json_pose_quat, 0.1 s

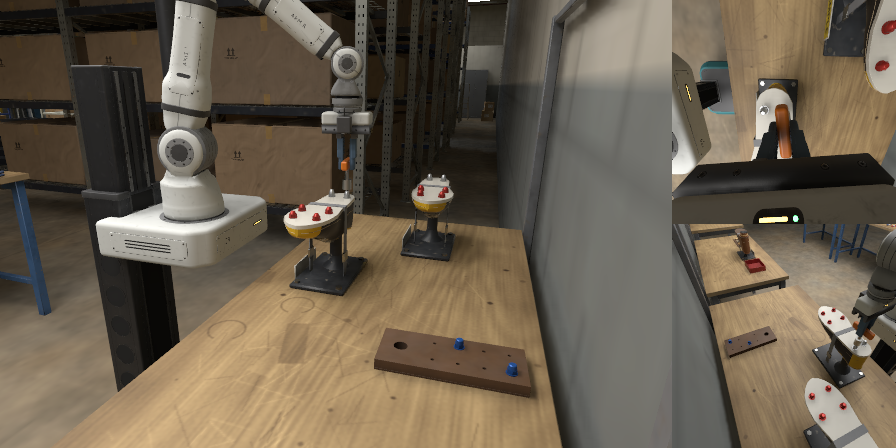R 424 100 262, 0 0 -100, 100 9 0, 15. Camera 717 -894 442, -29 91 -30, 95 31 0
{"arm": {"position": [0.424, 0.100, 0.262], "rotation": [0.001, 0.673, 0.740, 0.002], "gripper": 0.015}}

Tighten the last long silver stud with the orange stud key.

{"arm": {"position": [0.423, 0.100, 0.266], "rotation": [0.001, 0.486, 0.874, 0.002], "gripper": 0.000}}
